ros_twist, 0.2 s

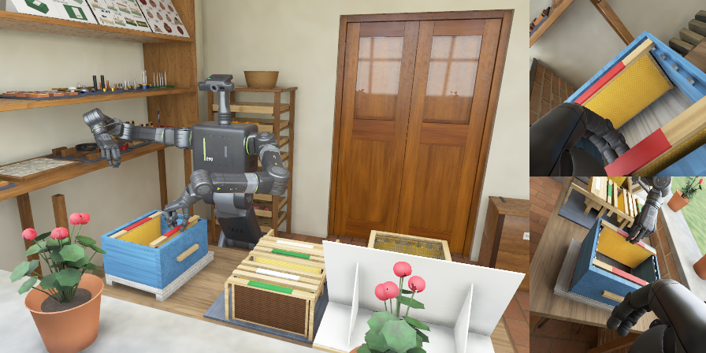R 359 -363 371, 0 0 -100, 34 94 0, 28, tips 15 25 124, 23 67 126, 7 68 125, -10 40 66, -21 39 59. L 520 80 212, 4 -5 -100, 1 100 -5, 16, tips 15 -30 124, 23 -61 126, 6 -62 125, -10 -42 56, -22 -41 51. Base. Camera 1606 874 785, -89 -37 -27, -38 92 1

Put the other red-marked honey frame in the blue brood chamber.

right_twist: {linear: {x: 0.000, y: 0.000, z: 0.000}, angular: {x: 0.00, y: 0.00, z: 0.00}}
right_gripper: {position: 0.027}
right_thumb: {thumb_x: 0.000, thumb_y: 0.000, thumb_z: 0.000}
right_index: {index_x: 0.000, index_y: 0.000, index_z: 0.000}
right_middle: {middle_x: 0.000, middle_y: 0.000, middle_z: 0.000}
right_ring: {ring_x: 0.000, ring_y: 0.000, ring_z: 0.000}
right_little: {little_x: 0.000, little_y: 0.000, little_z: 0.000}
left_twist: {linear: {x: 0.000, y: -0.001, z: -0.010}, angular: {x: 0.00, y: 0.00, z: 0.00}}
left_gripper: {position: 0.002}
left_thumb: {thumb_x: -0.007, thumb_y: 0.069, thumb_z: 0.034}
left_index: {index_x: 0.004, index_y: -0.034, index_z: 0.021}
left_middle: {middle_x: 0.002, middle_y: -0.029, middle_z: 0.018}
left_ring: {ring_x: 0.000, ring_y: 0.000, ring_z: 0.000}
left_little: {little_x: 0.000, little_y: 0.000, little_z: 0.000}
cmd_vel: {linear: {x: 0.000, y: 0.000}, angular: {z: 0.00}}
